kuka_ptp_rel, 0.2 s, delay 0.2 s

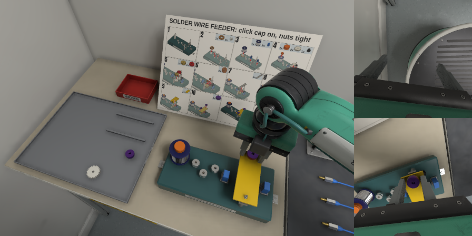R joints 75 59 -79 113 -98 91 -112, 525 -299 969, 0 0 -100, -26 -97 0, 34. L joints -32 8 -10 85 0 -43 1, 185 246 433, 16 -1 -99, -20 -98 -2, 110. Torso joints 667. Camera 262 -185 1434, 58 16 -80, 22 -97 -3

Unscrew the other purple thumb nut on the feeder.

R: PTP_REL {A1 -1.14, A2 -0.09, A3 1.43, A4 -0.18, A5 -0.09, A6 0.61, A7 24.66}
R: GRIP(33.1)
